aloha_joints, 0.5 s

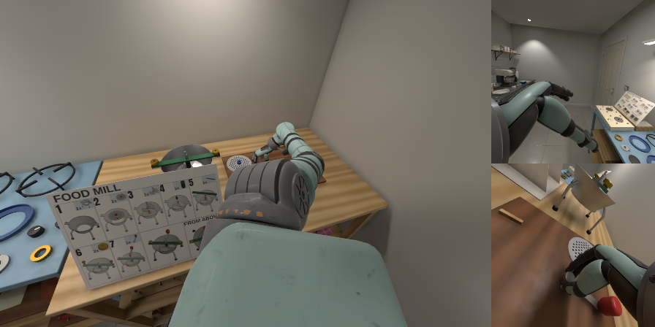R joints -32 51 50 49 127 -97 -57, 39 -709 30, -2 10 -99, 99 14 0, 15, tips 13 22 105, 18 50 105, 4 50 105. L joints 29 123 18 133 -122 70 -72, 388 249 586, 70 -47 -54, -67 -69 -27, 81, tips 13 10 103, 18 -89 104, 3 -89 105. Torso joints 354. Base. Head -80 43. Camera 20 -83 630, 11 -72 -69, -98 -17 3
[0.501, 2.140, 0.313, 2.323, -2.125, 1.215, -1.250, 1.00, 0.013, 0.010, 0.103, 0.018, -0.089, 0.104, 0.003, -0.089, 0.105, -0.560, 0.885, 0.880, 0.853, 2.218, -1.701, -0.991, 0.19, 0.013, 0.022, 0.105, 0.018, 0.050, 0.105, 0.004, 0.050, 0.105, 0.354, 0.000, 0.000, 0.000, -1.397, 0.754]

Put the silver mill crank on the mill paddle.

[0.503, 2.138, 0.311, 2.323, -2.126, 1.217, -1.252, 1.00, 0.013, 0.010, 0.103, 0.018, -0.089, 0.104, 0.003, -0.089, 0.105, -0.629, 0.894, 0.905, 0.960, 2.259, -1.712, -0.904, 0.01, 0.014, 0.038, 0.100, 0.017, 0.041, 0.102, 0.004, 0.045, 0.103, 0.354, 0.000, 0.000, 0.000, -1.396, 0.754]
